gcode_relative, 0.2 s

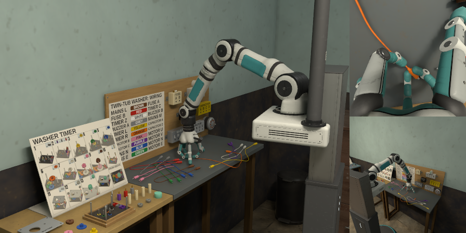R 593 -181 1, -7 0 -100, 99 9 -7, 19, tips 0 -17 133, 109 -35 132, 11 14 133, -11 14 133, -112 -36 129. Base. Camera -268 1811 721, 42 -88 -22, -90 -43 0

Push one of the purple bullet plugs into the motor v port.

G91 G1 X0.1 Y-0.2 Z-1.3 A0.0 B0.0 C0.0 S24.6
M100 (thumb) 0.0 -7.7 -0.5
M100 (middle) 4.0 6.1 0.6
M100 (ring) -4.0 7.1 0.6
